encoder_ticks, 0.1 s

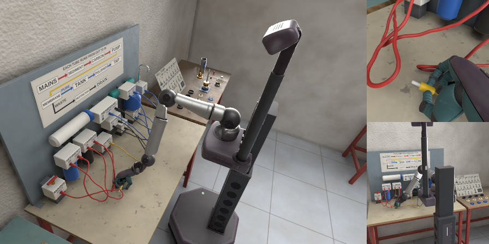R joints -9 84 35 90 15 -34 -15, 498 379 4, -7 45 -89, 99 15 0, 0, tips 18 37 104, 18 58 108, 6 43 66, -9 40 59, -21 40 53. Torso joints 779. Base. Camera 44 1063 1161, 19 -76 -62, -93 -35 14
1948,3007,2443,3075,2214,1666,1883,0,18,37,104,18,58,108,6,43,66,-9,40,59,-21,40,53,779,0,0,2048

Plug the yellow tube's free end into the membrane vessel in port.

1945,2919,2460,3176,2324,1590,1891,0,21,58,89,25,29,87,6,43,64,-10,41,57,-21,41,51,779,0,0,2048
